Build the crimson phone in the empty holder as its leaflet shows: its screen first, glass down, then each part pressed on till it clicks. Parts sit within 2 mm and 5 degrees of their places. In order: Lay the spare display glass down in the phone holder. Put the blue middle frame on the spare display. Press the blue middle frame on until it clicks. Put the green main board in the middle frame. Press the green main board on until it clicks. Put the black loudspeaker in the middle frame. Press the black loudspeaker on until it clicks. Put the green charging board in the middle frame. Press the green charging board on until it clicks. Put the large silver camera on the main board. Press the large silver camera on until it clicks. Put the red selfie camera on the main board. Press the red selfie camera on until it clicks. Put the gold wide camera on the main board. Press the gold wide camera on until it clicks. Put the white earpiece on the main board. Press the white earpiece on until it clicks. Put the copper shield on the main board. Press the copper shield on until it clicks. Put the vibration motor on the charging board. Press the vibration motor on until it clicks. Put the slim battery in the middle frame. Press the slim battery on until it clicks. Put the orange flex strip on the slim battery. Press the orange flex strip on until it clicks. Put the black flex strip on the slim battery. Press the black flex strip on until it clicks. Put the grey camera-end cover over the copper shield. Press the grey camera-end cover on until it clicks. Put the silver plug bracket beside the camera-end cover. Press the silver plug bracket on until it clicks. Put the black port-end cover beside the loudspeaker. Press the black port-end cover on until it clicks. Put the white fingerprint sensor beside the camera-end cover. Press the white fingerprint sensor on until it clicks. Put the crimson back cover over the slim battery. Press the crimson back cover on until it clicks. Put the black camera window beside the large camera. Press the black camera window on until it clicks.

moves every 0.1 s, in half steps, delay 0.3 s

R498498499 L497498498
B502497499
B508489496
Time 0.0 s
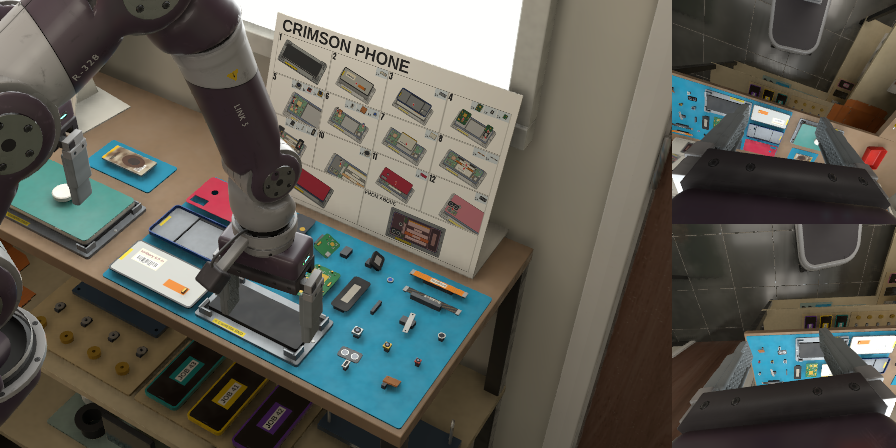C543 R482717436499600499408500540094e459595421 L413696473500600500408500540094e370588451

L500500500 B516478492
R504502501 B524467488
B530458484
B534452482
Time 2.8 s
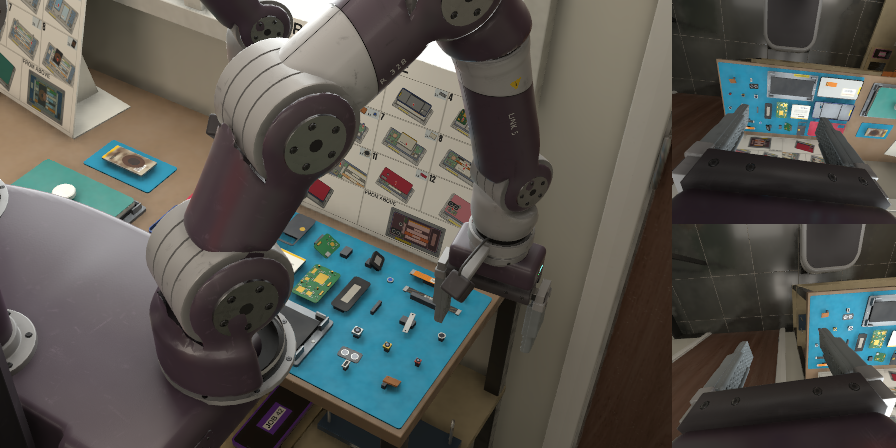C543 R543716436499600499406499535094e518594422 L477698479500600500425500566094e435588462

R466486559502448501500 L441528537500552500500
R466486559500448500500 L441528537502552501500
R465488560500448500500 L441528537502552501500
R465490560502448501500 L438528538502552501500
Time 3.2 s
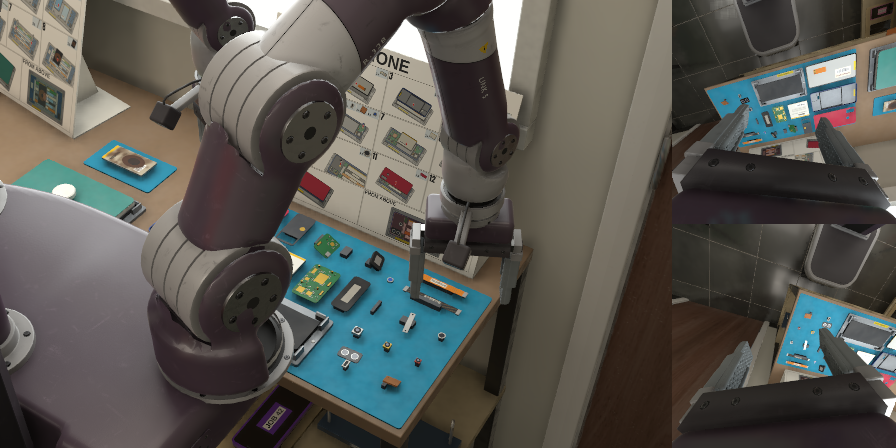C543 R536713448500600499400500499094e512593428 L466704487500600499454501589094e433589468

R465492560502450501500 L438528538500550500500
R465492560502450501500 L441528537500550500500
R465494560502448501500 L441528537502552501500
R466496559502448501500 L441528537503552499500
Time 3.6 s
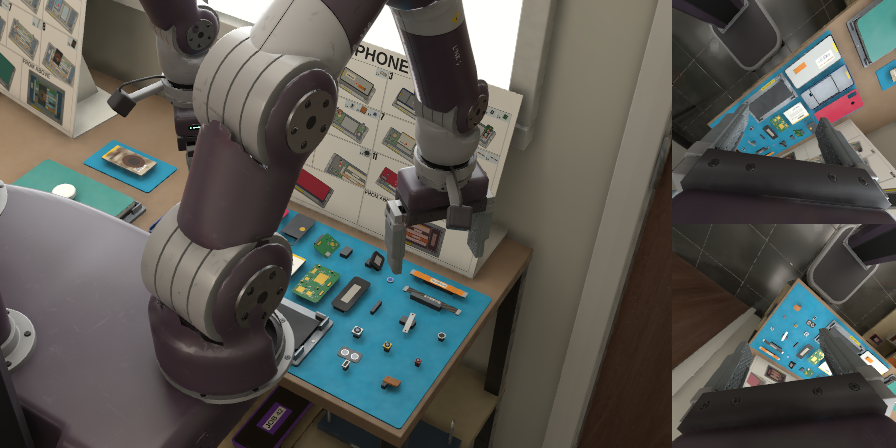C543 R530711460500600499407500462094e507593434 L454711496500600499490501599094e430591475

R468498555503448499500 L447524536503550499500
R472498548503450499500 L452522530502550501500
R479498536502456501500 L464516523502544501500
R485498526502464501500 L473512514502538501500
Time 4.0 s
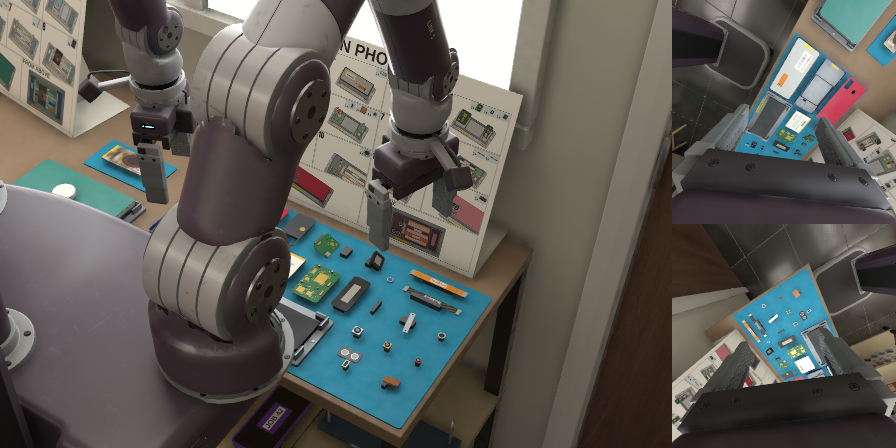C543 R523711473500600499428500431094e502595440 L442717504501600499527500596094e426595484

R490500513502478501500 L486506508502522501500
hold
hold
L499498497
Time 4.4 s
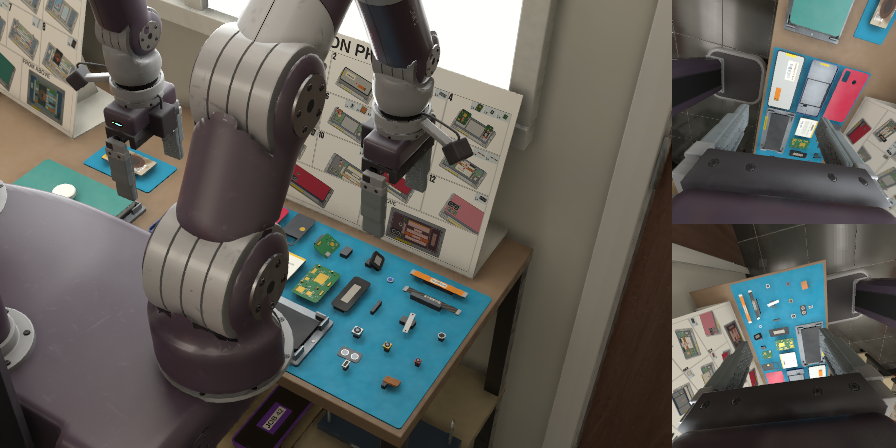C543 R520711479500600500447500415094e501596443 L437720508500600500551500586094e424596488

hold
hold
R499498497
R499496497 L498496496
hold
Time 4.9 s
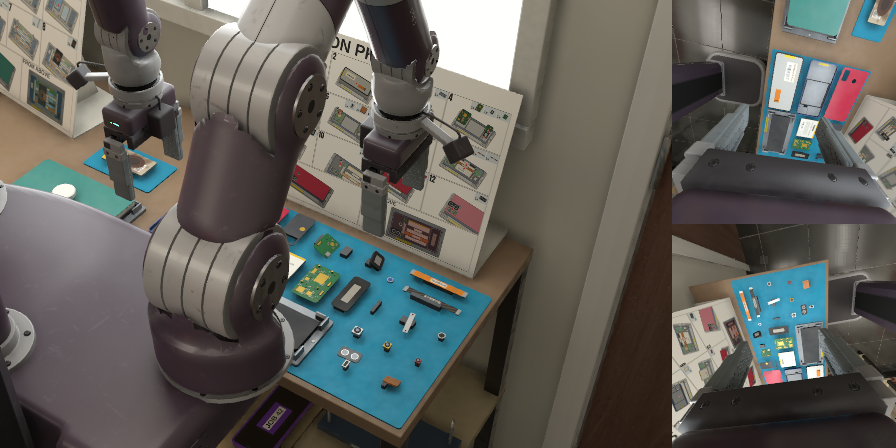C543 R520711479500600500448500414094e500596443 L437720508500600500551500586094e423597488

hold
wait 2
R499502497 L498502499
R499510497e501512503 L498512499e502512504
R499524497e499526502 L499524497e501526503
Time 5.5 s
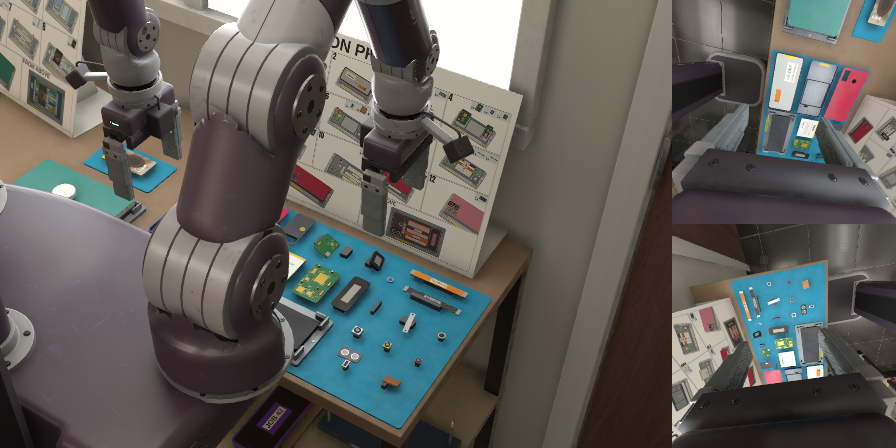C543 R520710479500600500448500414094e500596443 L436719507500600500551500586094e423596488

R498536499e501538503 L501536498e502538501
R498546499e501544505 L501546498e503546506
R499546497e503544506 L498546499e505546507
R499540497e501540503 L498540499e501540503
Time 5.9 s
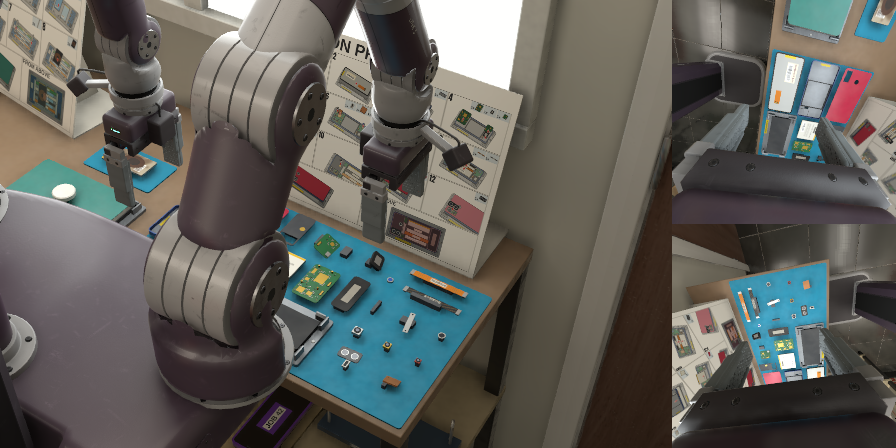C543 R520715479500600500448500414094e501601443 L437724507500600500551500586094e424601488

R499532497e500536500 L498532499e498536499
R498532499e498536499 L499532497e498536499
R498536499e499540502 L499536497e502540501
R498538499e501540503 L498538499e501540503
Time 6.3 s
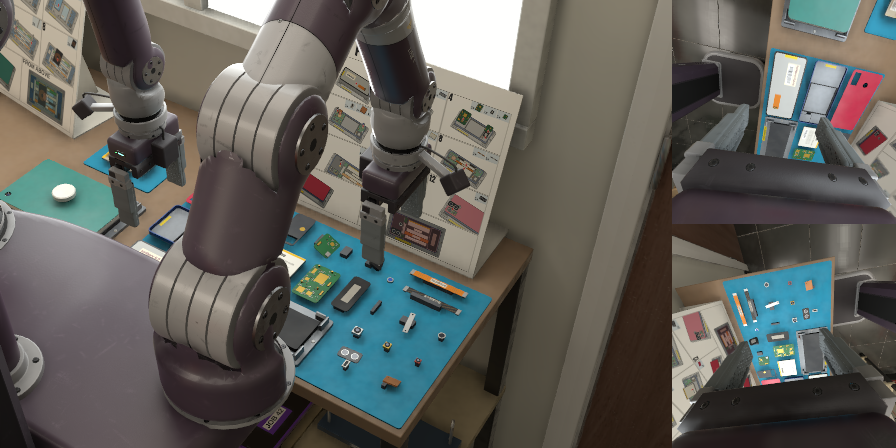C543 R520724479500600500448500414094e501609444 L437733508500600500551500586094e424610489

R499536497e501538503 L500536500e501538503
R499532497e500534500 L500532500e500534500
R499532497e500536500 L499530497e498534499
R498534499e499538502 L498534496e500536500
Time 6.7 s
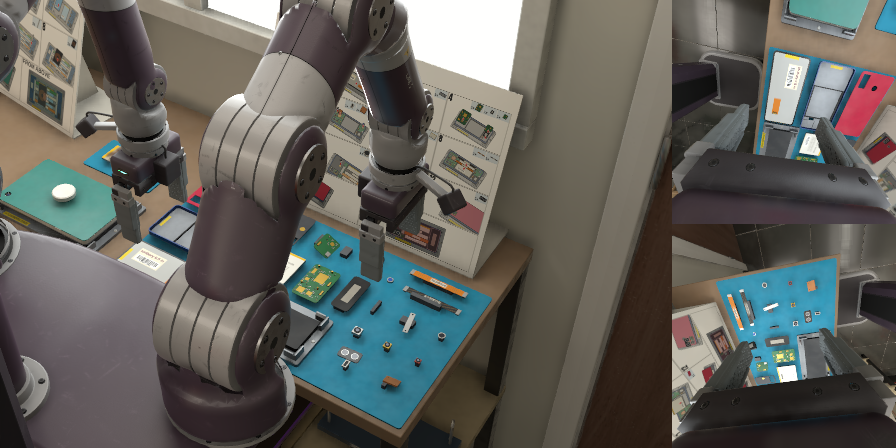C543 R520731479500600500448500414094e501615444 L436740508500600500551500586094e424616489

R498534499e499538502 L499534497e500538500
R498534499e500538500 L498534499e500538500
R499536497e500538500 L500536500e500538500
R499536497e500540500 L498538499e501540503
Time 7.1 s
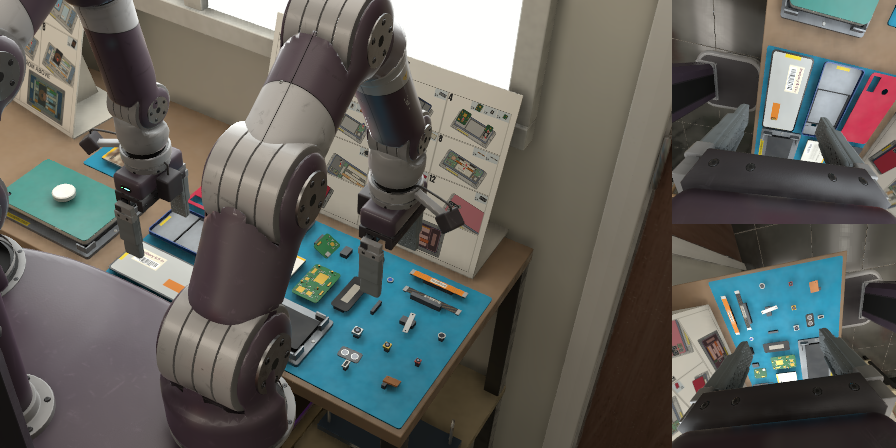C543 R520740479500600500448500414094e501624444 L436749507500600500551500586094e424625489

R501536498e499540502 L499538497e500540500
R500530500e498536499 L499530497e498534496
R499520497e498528496 L499520497e495524493
hold
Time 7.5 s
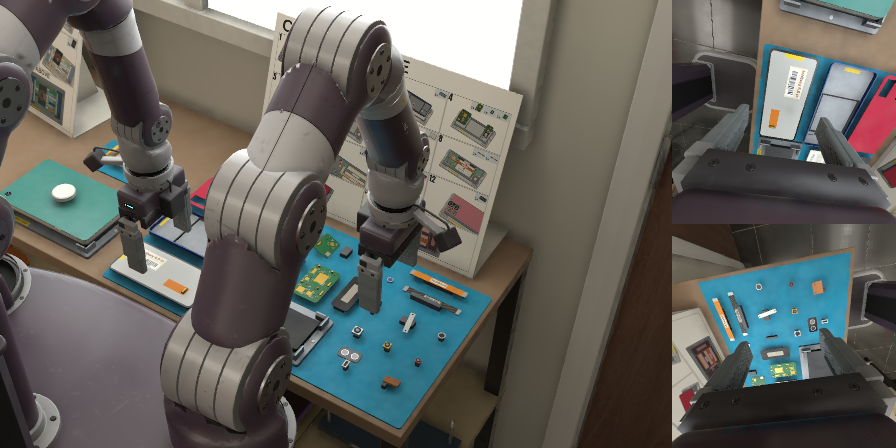C543 R520746479500600500448500414094e501630444 L436756508500600500551500586094e424631489

hold
hold
hold
hold
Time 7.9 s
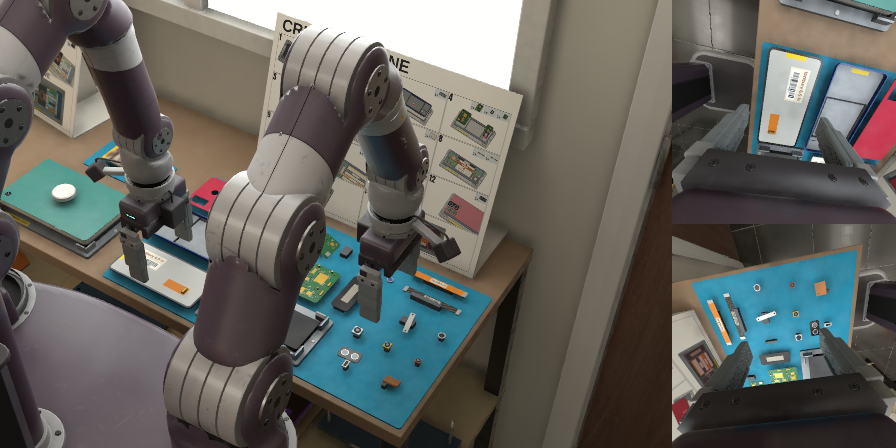C543 R520750479500600500448500414094e500635443 L437759507500600500551500586094e423636488

L498512499500502500489
L498524499
L497530501501502498500
L499528502501502498500
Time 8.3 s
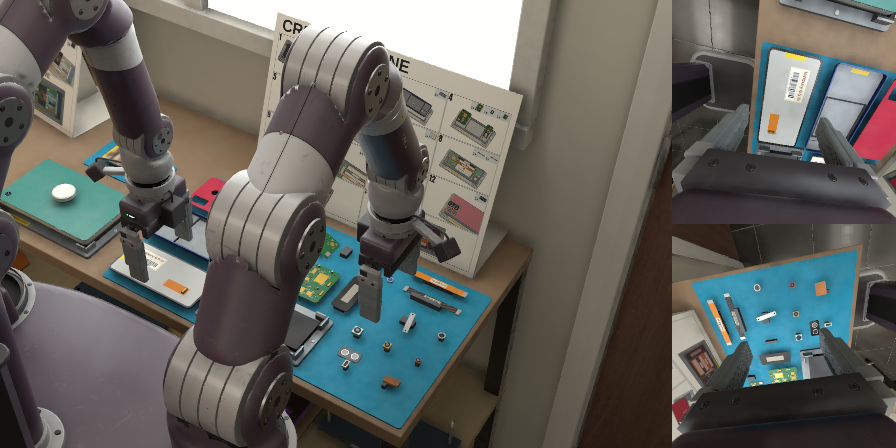C543 R520750479500600500448500414094e500636443 L437759508500600500551500586091e424636488

L498526499
L498524499500502500500
L498516499
L499510497
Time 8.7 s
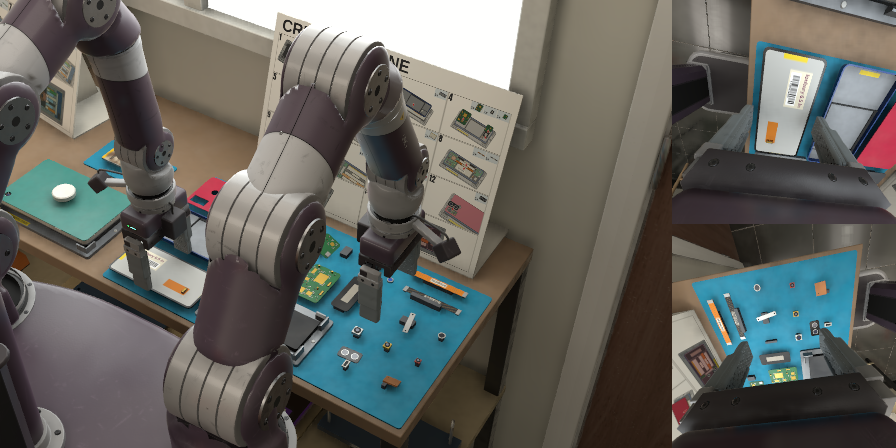C543 R520750479500600500448500414094e500636443 L436766508500600500553500585083e425641492

L499504497
hold
hold
L498498499500500500496
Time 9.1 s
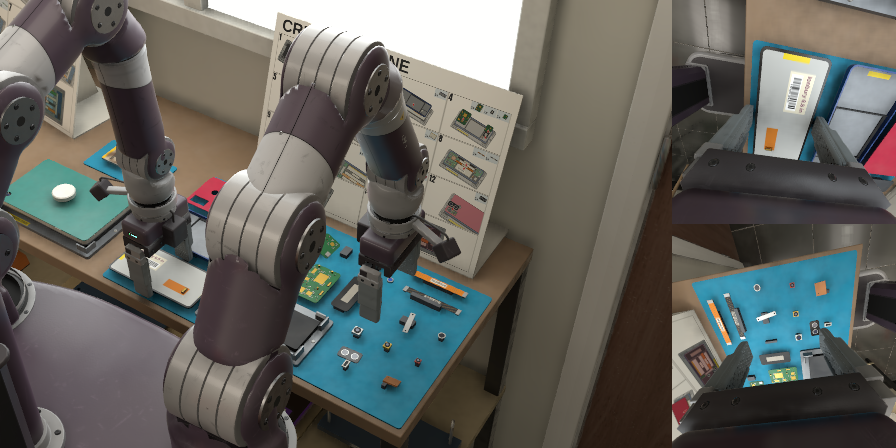C543 R520750479500600500448500414094e500635443 L436769508500600500553500585083e427644494

hold
L500498500500500500496
L501498498500500500496
L499500497500500500496
hold
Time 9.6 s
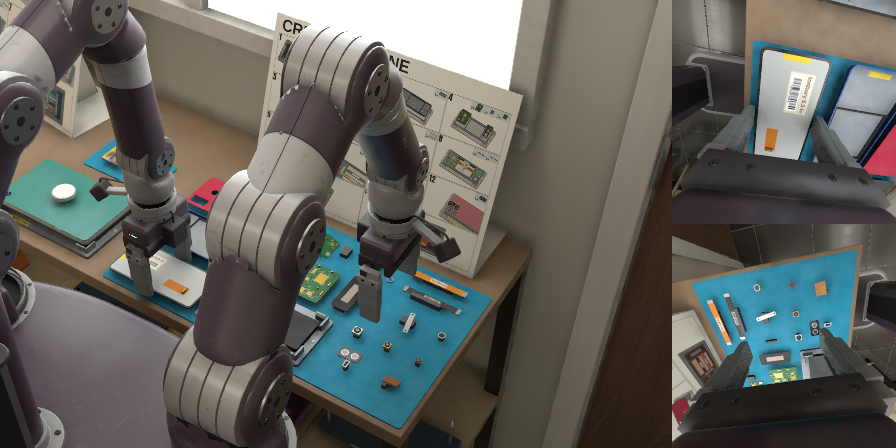C543 R520750479500600500448500414094e500636443 L436769508500600500553500585077e427644494

L498490499
L498474499500500500496
R498498499 L508466493
L526468483
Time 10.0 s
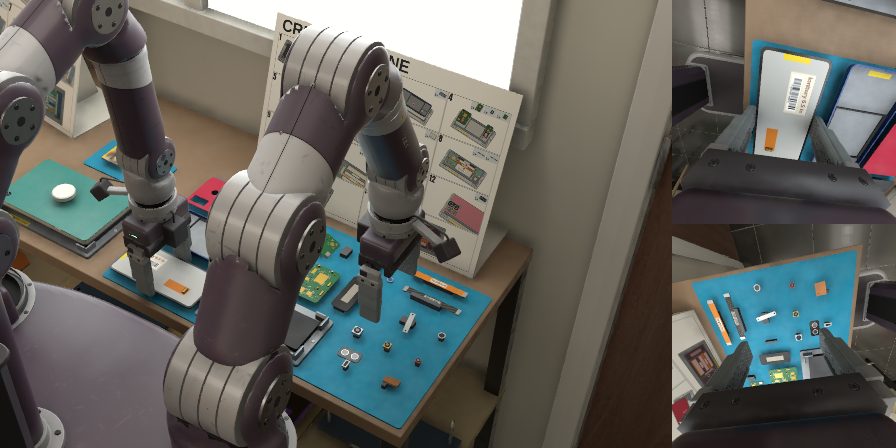C543 R520750479500600500448500414094e500636443 L436769508500600500553500585076e427644494

L550476474
L570482464
L581488457
L584494454
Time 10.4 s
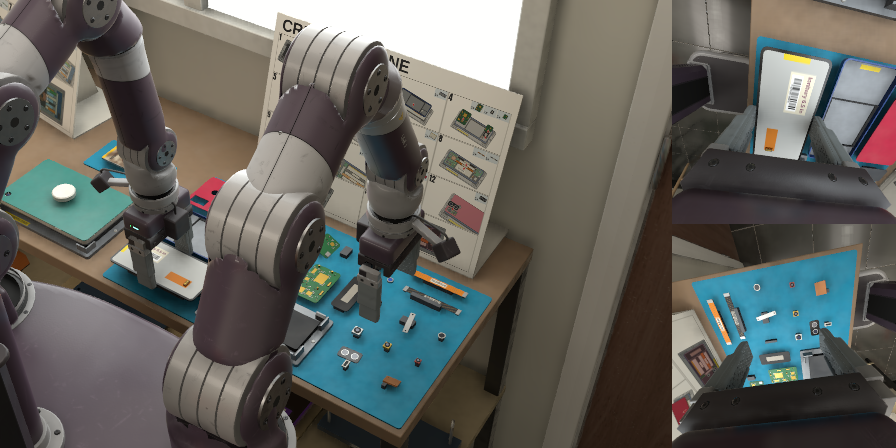C543 R520750479500600500448500414094e500636443 L440763506500600500553500585075e428639488

L584498454
L584502454
L579506456
L569508461
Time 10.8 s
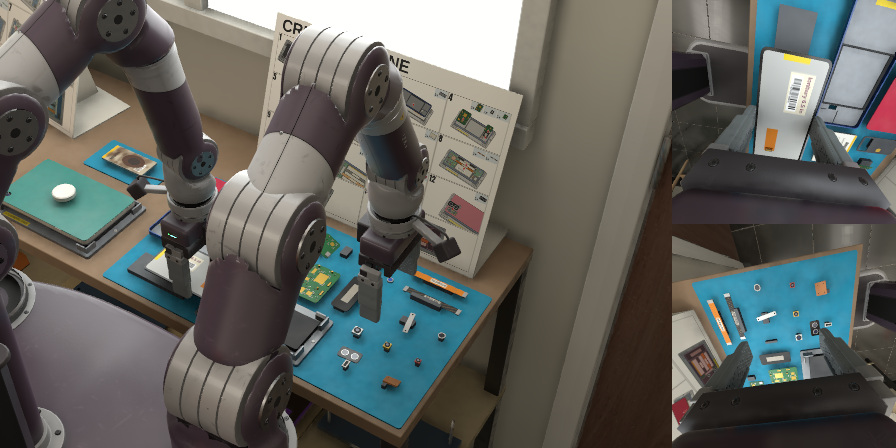C543 R520750479500600500448500414094e500636443 L456761497500600500553500585075e438639479

L555506469
L539506477
L522504485
hold
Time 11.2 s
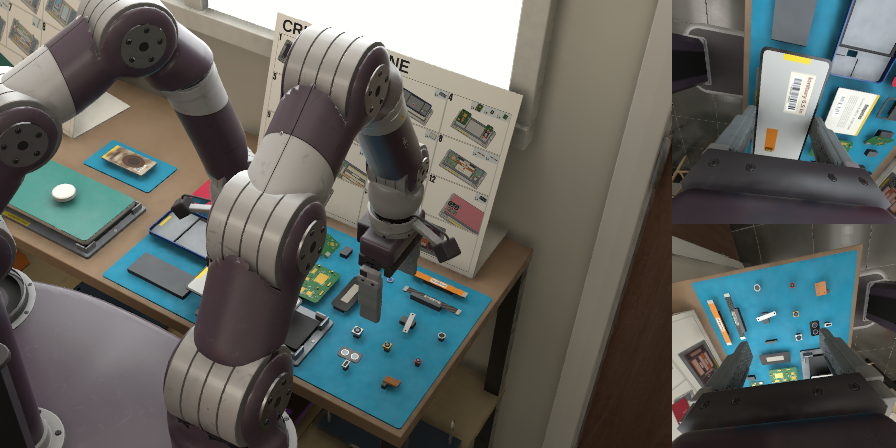C543 R520750479500600500448500414094e500636443 L472762489500600500553500585075e446643473

L501498498
hold
hold
L498508499
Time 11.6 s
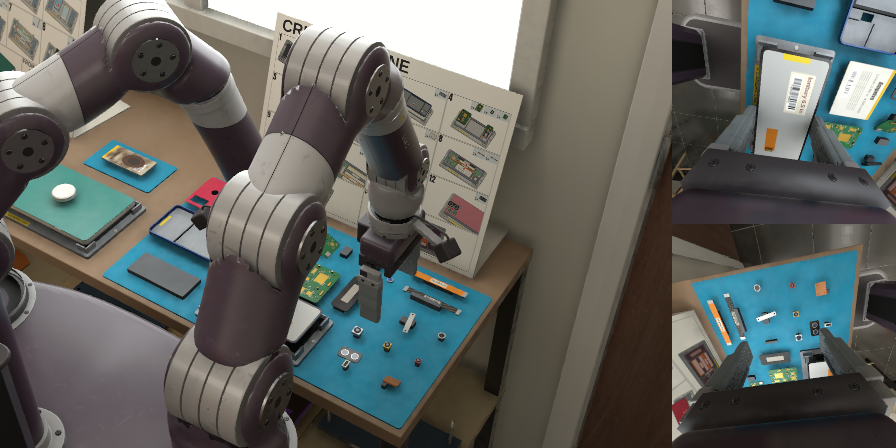C543 R520750479500600500448500414094e500636443 L476763486500600500553500585075e448644472

L498514499501500498500
L498518499
L498514499
L498510499
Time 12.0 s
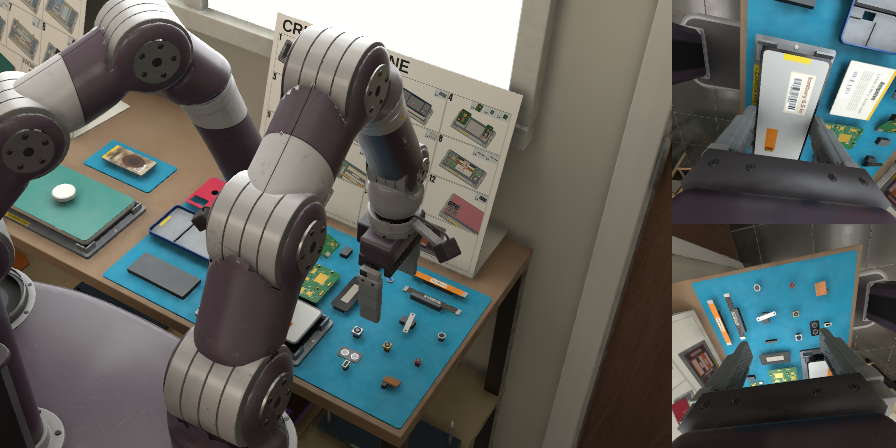C543 R520750479500600500448500414094e500636443 L476764486500600500553500585075e448644472

L498504499500500500510
L498500499500500500506
hold
hold
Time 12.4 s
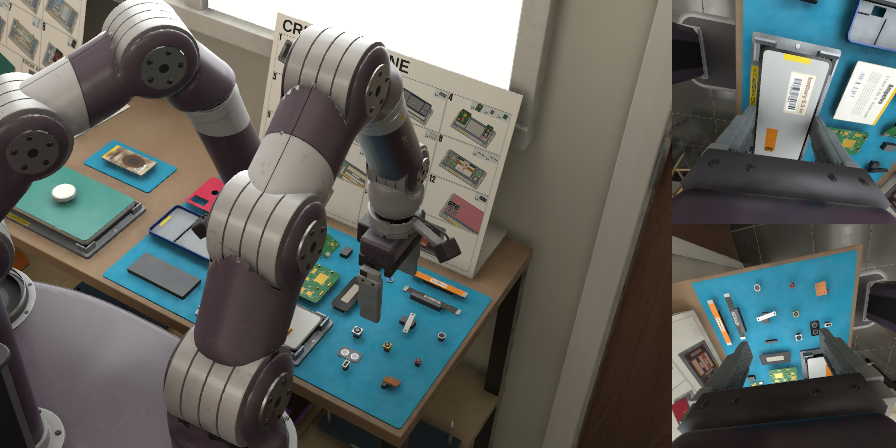C543 R520750479500600500448500414094e500636443 L476767486501600500553500585075e450647473

hold
hold
L498484499
L496470502
L484468519
